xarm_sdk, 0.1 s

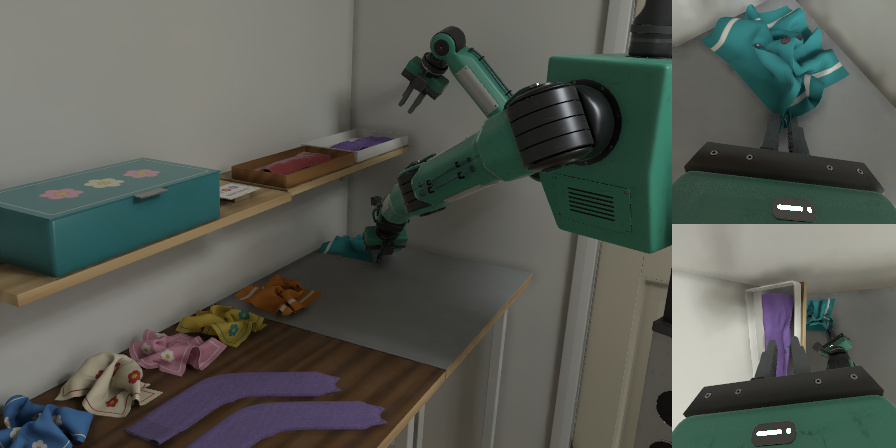R 784 -185 439, 60 0 -80, -73 -41 -55, 20. L 801 -117 19, 53 -28 -80, -47 -88 0, 12. Base. Camera -526 1200 689, 72 -63 -30, -65 -76 3
right.set_servo_cartesian([784.5, -185.1, 438.6, -145.6, -14.6, -70.2])
right.set_gripper_position(157)
left.set_servo_cartesian([800.6, -116.5, 18.8, -179.7, -36.6, -28.2])
left.set_gripper_position(96)
base.move(0.0, 0.0, 0.0)

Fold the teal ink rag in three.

right.set_servo_cartesian([784.4, -185.2, 438.6, -145.6, -14.6, -70.2])
left.set_servo_cartesian([801.0, -117.0, 18.3, -179.7, -36.6, -28.2])
left.set_gripper_position(49)
base.move(0.0, -0.1, 0.0)
